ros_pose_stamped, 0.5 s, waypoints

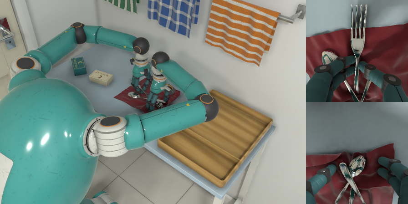R 493 -96 16, -1 0 -100, -100 1 1, 79, tips 0 -48 145, 12 48 146, -12 48 146. L 520 30 18, 0 -1 -100, 97 -25 0, 4, tips 0 11 146, 12 -10 147, -12 -10 148. Base. Camera -294 -730 966, 56 47 -68, 65 -76 1
right_pose: {position: {x: 0.4930, y: -0.0960, z: 0.0161}, orientation: {x: 0.704, y: -0.710, z: -0.004, w: 0.005}}
right_gripper: {position: 0.0792}
right_thumb: {thumb_x: 0.0000, thumb_y: -0.0485, thumb_z: 0.1452}
right_index: {index_x: 0.0115, index_y: 0.0478, index_z: 0.1465}
right_middle: {middle_x: -0.0115, middle_y: 0.0479, middle_z: 0.1464}
left_pose: {position: {x: 0.5204, y: 0.0296, z: 0.0182}, orientation: {x: 0.791, y: 0.612, z: -0.001, w: 0.003}}
left_gripper: {position: 0.0040}
left_thumb: {thumb_x: 0.0000, thumb_y: 0.0110, thumb_z: 0.1465}
left_index: {index_x: 0.0115, index_y: -0.0101, index_z: 0.1474}
left_middle: {middle_x: -0.0115, middle_y: -0.0100, middle_z: 0.1477}
base: {forward: 0.0000, left: 0.0000, turn_left: 0.000}

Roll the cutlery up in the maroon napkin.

right_pose: {position: {x: 0.4926, y: -0.0961, z: 0.0101}, orientation: {x: 0.704, y: -0.710, z: -0.007, w: 0.009}}
right_gripper: {position: 0.0800}
right_thumb: {thumb_x: 0.0000, thumb_y: -0.0491, thumb_z: 0.1458}
right_index: {index_x: 0.0115, index_y: 0.0484, index_z: 0.1465}
right_middle: {middle_x: -0.0115, middle_y: 0.0472, middle_z: 0.1465}
left_pose: {position: {x: 0.5218, y: 0.0295, z: 0.0170}, orientation: {x: 0.791, y: 0.612, z: -0.001, w: 0.002}}
left_gripper: {position: 0.0000}
left_thumb: {thumb_x: 0.0000, thumb_y: -0.0162, thumb_z: 0.1308}
left_index: {index_x: 0.0115, index_y: 0.0114, index_z: 0.1366}
left_middle: {middle_x: -0.0115, middle_y: 0.0124, middle_z: 0.1360}
base: {forward: 0.0002, left: 0.0000, turn_left: 0.000}
